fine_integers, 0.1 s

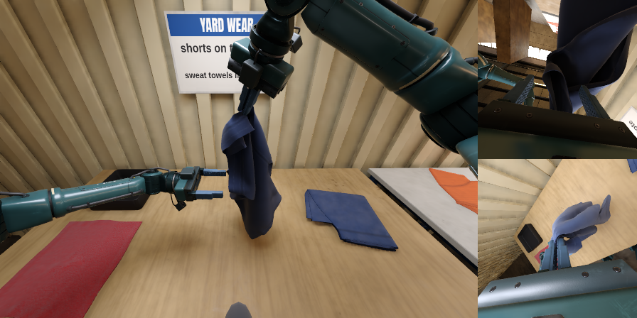R 504 -15 1324, 42 26 -87, -41 -80 -44, 4. L 492 54 1101, -2 -100 0, 100 -2 -1, 88. Base. Head 0 32. Camera 119 0 1421, 85 0 -53, 0 -100 0
50364,-1495,132359,-26202,7233,-4895,394,49209,5442,110087,12193,12074,-12280,8848,0,0,0,-16,5605

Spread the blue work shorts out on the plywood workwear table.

50327,-1494,132441,-26205,7194,-4936,0,49103,3043,110087,12181,12074,-12258,8848,-10,0,-1,-23,5610
